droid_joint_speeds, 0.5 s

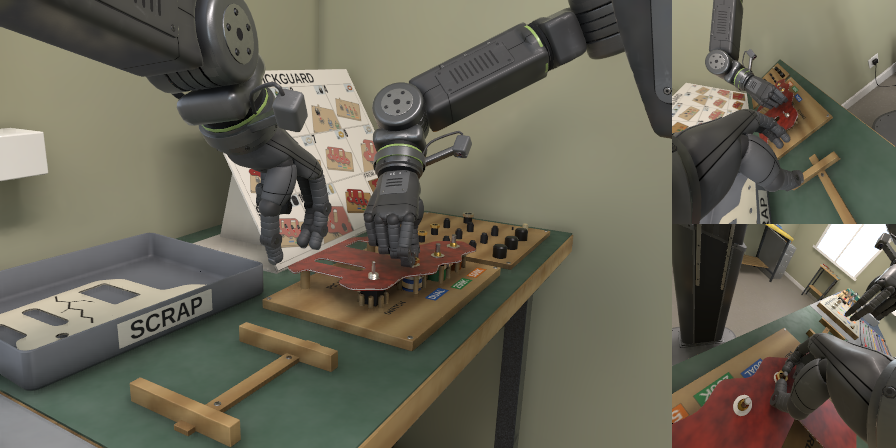R joints 81 20 -113 75 132 -63 -86, 440 -26 29, -13 -7 -99, -59 81 2, 2, tips 14 28 90, 15 50 91, 5 36 58, -8 34 52, -17 33 48. L joints 83 73 -104 129 83 -39 -14, 384 178 108, 0 0 -100, -38 92 0, 40, tips 13 -13 104, 20 -66 105, 6 -65 105, -8 -34 56, -18 -33 50. Torso joints 791. Base. Camera -68 461 273, 78 -57 -26, -59 -81 1

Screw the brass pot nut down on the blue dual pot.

[0.12, 0.18, -0.20, 0.36, -0.18, 0.68, 0.78, 0.96, -0.003, -0.018, 0.008, -0.002, 0.013, 0.006, 0.000, 0.000, 0.000, 0.000, 0.000, 0.000, -0.001, 0.000, 0.000, -0.01, -0.01, -0.01, -0.01, 0.00, 0.01, -0.01, 0.51, 0.000, 0.000, 0.000, 0.000, 0.000, 0.000, 0.000, 0.000, 0.000, 0.000, 0.000, 0.000, 0.000, 0.000, 0.000, 0.004, 0.000, 0.000, 0.000]
